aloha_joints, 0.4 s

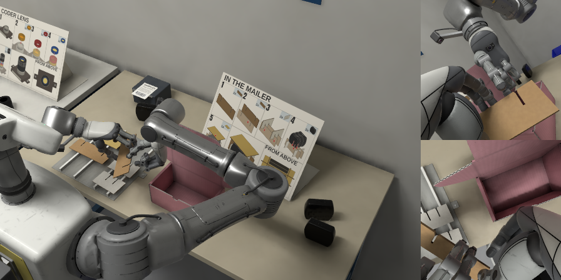R joints 69 37 -60 122 89 -81 154, 470 80 215, -42 75 -51, 28 -43 -86, 10, tips 15 32 134, 16 69 136, 7 47 80, -11 43 71. L joints 30 76 -57 140 28 -16 37, 484 135 199, 25 -44 -86, -43 75 -51, 56, tips 12 -12 134, 26 -85 136, 7 -85 135, -11 -44 63. Torso joints 798. Base. Camera -267 -675 1257, 61 40 -68, 53 -85 -1
[0.521, 1.332, -0.987, 2.443, 0.482, -0.284, 0.644, 0.54, 0.012, -0.012, 0.134, 0.026, -0.085, 0.136, 0.007, -0.085, 0.135, -0.011, -0.044, 0.063, 1.198, 0.640, -1.055, 2.134, 1.558, -1.413, 2.695, 0.10, 0.015, 0.032, 0.134, 0.016, 0.069, 0.136, 0.007, 0.047, 0.080, -0.011, 0.043, 0.071, 0.798, 0.000, 0.000, 0.000]

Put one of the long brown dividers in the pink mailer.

[0.521, 1.331, -0.988, 2.443, 0.482, -0.284, 0.644, 0.40, 0.012, -0.019, 0.133, 0.026, -0.081, 0.136, 0.007, -0.081, 0.134, -0.011, -0.044, 0.063, 1.183, 0.618, -1.071, 2.140, 1.518, -1.392, 2.713, 0.10, 0.015, 0.031, 0.134, 0.016, 0.069, 0.135, 0.007, 0.047, 0.080, -0.011, 0.044, 0.070, 0.798, 0.000, 0.000, 0.000]
